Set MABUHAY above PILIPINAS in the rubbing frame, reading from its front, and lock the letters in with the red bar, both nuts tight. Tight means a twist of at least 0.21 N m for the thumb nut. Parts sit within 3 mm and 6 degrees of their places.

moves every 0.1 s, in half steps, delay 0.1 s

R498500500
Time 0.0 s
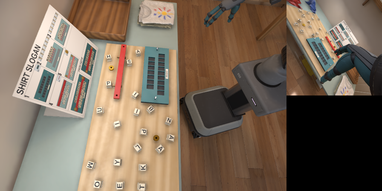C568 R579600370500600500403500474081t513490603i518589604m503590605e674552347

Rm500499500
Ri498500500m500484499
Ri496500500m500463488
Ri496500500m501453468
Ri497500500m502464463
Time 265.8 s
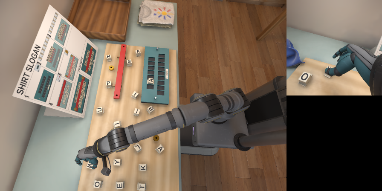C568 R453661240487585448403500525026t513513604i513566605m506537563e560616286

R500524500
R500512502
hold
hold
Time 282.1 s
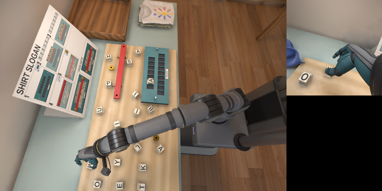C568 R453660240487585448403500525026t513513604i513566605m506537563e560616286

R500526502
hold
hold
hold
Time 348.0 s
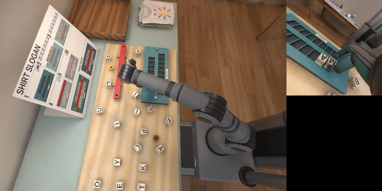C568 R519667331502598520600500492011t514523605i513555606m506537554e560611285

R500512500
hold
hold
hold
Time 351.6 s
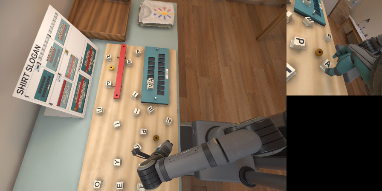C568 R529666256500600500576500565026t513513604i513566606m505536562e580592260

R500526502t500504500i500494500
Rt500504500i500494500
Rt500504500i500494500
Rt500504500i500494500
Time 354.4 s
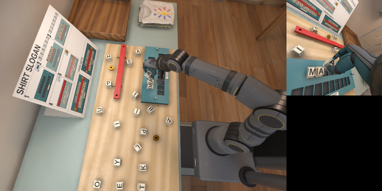C568 R515654346502600499417502556011t513522604i513554605m505537555e593589282

R524526614501420506500
R527528598501432506500
R524530574498448504500
R520528550498464502500
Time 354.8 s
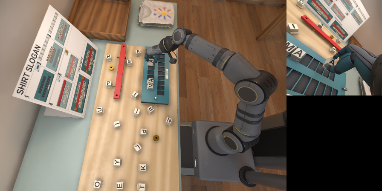C568 R519659365500600500401500516011t513522604i513554605m505537555e590598301

R511520525
hold
R500502502
R500498500502500500500
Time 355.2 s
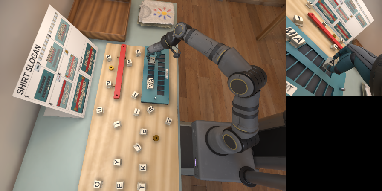C568 R521661368500600499400500507011t513522604i513554605m505537555e590601305

hold
hold
R498502500
R498506500500500502500
R498510502
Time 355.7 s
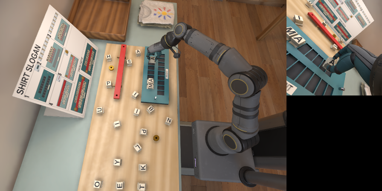C568 R521661368500600500400500507011t513522604i513554605m505537555e590601305

R500510502
R500512500
R500512498
R498514498
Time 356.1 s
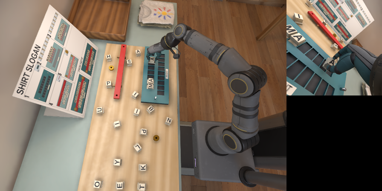C568 R521663368499600500400499507011t513522604i513554605m505537555e590601306

R498514500
R498514500
R500512500
R500512500
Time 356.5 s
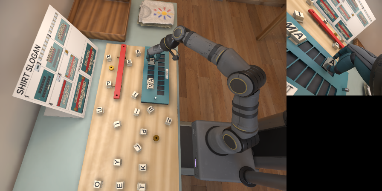C568 R521666368499600500400499507011t513522604i513554605m505537555e590602306

R500514500
R500514500
hold
R500504498
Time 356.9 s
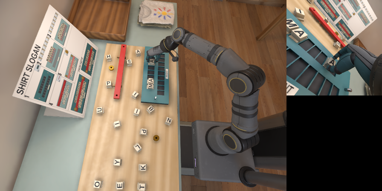C568 R521669368499600500400499507011t513522604i513554605m505537555e590602307

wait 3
Rt500506499i501494499m500501500
R498502500t500502500i500498500
Rt500499500i500501500m500499500
Rt500499500m500499500
R500498500t500498500i500502500
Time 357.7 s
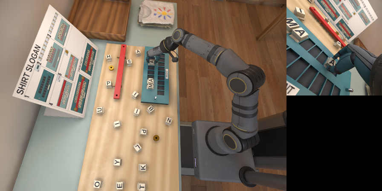C568 R521669368499600500400499507013t513520604i513555606m505536555e590602307

R500490500t500498500i500503500
R500476500t500495500i500506500m500500501
R498462498t500492500i500510500m500500502
R489448495500504500500t500494500m500500505
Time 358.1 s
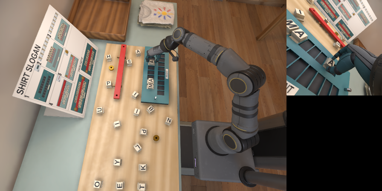C568 R521666368499600500400499507020t513516604i513561606m505536555e590602306

R479440488498510500500t500497500m500500505
R461446478496520500500m500500505
R450460467494528501500
R440476462494532501500
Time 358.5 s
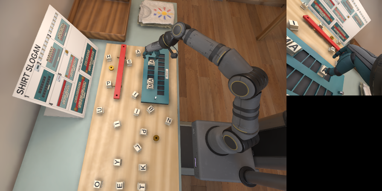C568 R515656365499600498402499518026t513513604i513566606m505536561e588599302

R440490462496532502500m500501501
R450498469496526502500
R463500478498520502500
R481498488
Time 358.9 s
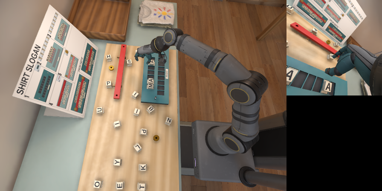C568 R506655358497600496406499534026t513513604i513566606m505537562e585597297

R491498495500504500500
hold
hold
hold
B500497500
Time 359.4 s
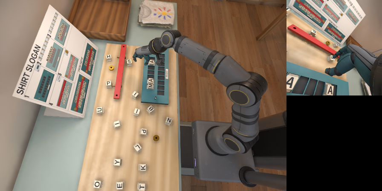C568 R505655358497600496407499536026t513512604i513566606m505537562e585597296

B500487500
B500472500
B500458500
B500447500
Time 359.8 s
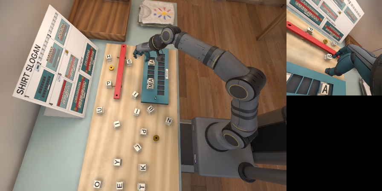C568 R506655367497600496407499536026t513512604i513566606m505537562e585597306

B500440500
B500436500
B500437500
B500443500
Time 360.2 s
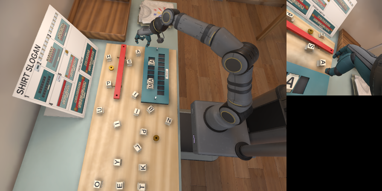C568 R508655393497600496407499536026t513512604i513566606m505537562e587597331

B500452500
B500465500
B500479500
hold
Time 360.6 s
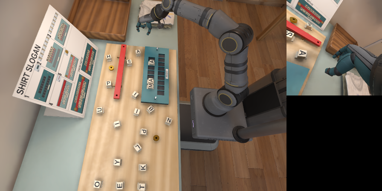C568 R509655408497600496407499536026t513512604i513566606m505537562e588597345

hold
hold
hold
hold
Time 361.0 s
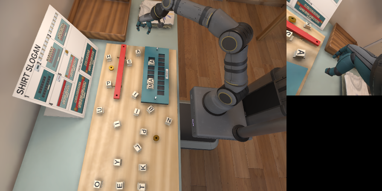C568 R509655409497600496407499536026t513512604i513566606m505537562e588597347

hold
R494500483498508500500
R488500461498516500500
R477500434496530502500
R465500417494542503500
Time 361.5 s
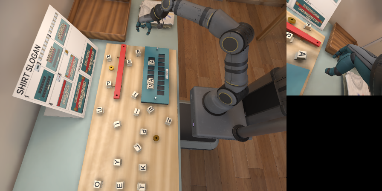C568 R508655405497600495409499541026t513512604i513566606m505537562e589595342

R444508409490554505500
R420518412491564507500
R389526421491568509500
R364528434491570509500
